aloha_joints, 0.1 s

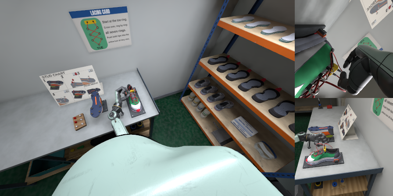R joints -4 6 86 -102 -44 7, 671 -167 166, 22 -96 14, 97 24 10, 4, tips 23 39 129, 24 73 130, 8 52 89, -14 48 80. Torso joints 712. Base. Camera 94 -35 822, 51 -28 -81, -48 -88 0
[-0.066, 0.100, 1.508, -1.786, -0.765, 0.125, 0.04, 0.023, 0.039, 0.129, 0.024, 0.073, 0.130, 0.008, 0.052, 0.089, -0.014, 0.048, 0.080, 0.712, 0.000, 0.000, 0.000]

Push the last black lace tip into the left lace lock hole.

[-0.043, 0.105, 1.506, -1.782, -0.740, 0.125, 0.04, 0.022, 0.039, 0.129, 0.024, 0.073, 0.130, 0.007, 0.052, 0.090, -0.013, 0.048, 0.080, 0.712, 0.000, 0.000, 0.000]
